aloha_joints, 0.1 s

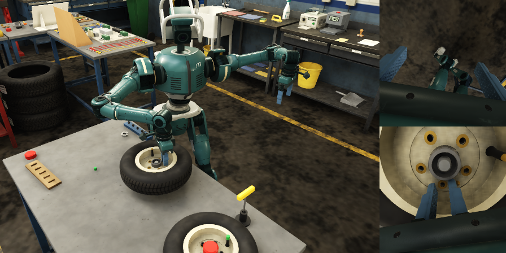R joints 82 48 -81 96 -95 94 138, 491 -241 110, 1 0 -100, -100 1 -1, 20. L joints 143 80 -126 106 -77 104 -124, 373 428 245, 0 0 -100, 52 -85 0, 110. Torso joints 411. Base. Camera 1487 -519 922, -79 31 -53, 36 93 1
[2.502, 1.393, -2.195, 1.846, -1.349, 1.817, -2.162, 1.00, 1.439, 0.839, -1.412, 1.667, -1.654, 1.633, 2.402, 0.18, 0.411, 0.000, 0.000, 0.000]

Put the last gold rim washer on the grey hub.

[2.503, 1.393, -2.194, 1.847, -1.348, 1.817, -2.161, 1.00, 1.482, 0.861, -1.385, 1.687, -1.618, 1.687, 2.402, 0.18, 0.411, 0.000, 0.000, 0.000]
